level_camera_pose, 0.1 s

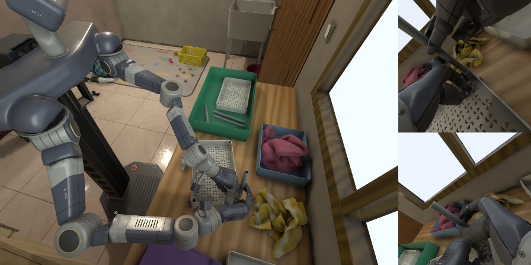R 152 606 261, 37 24 90, 92 1 -38, 8, tips 13 36 124, 27 58 125, 9 60 126, -10 43 56, -22 42 51. L 122 728 293, 14 99 -7, -95 16 27, 0, tips 15 -47 123, 25 -53 126, 7 -54 125, -10 -41 62, -22 -39 57. Base. Camera 788, 1 76 64, 100 -1 0
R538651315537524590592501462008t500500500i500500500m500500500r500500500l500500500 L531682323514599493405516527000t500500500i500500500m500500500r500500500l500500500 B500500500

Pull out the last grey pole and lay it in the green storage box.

R538651315539523589591501459000t511536480i493481492m495479488l501499500 L530685324513599494405514527000t500501501i499503499m500503499
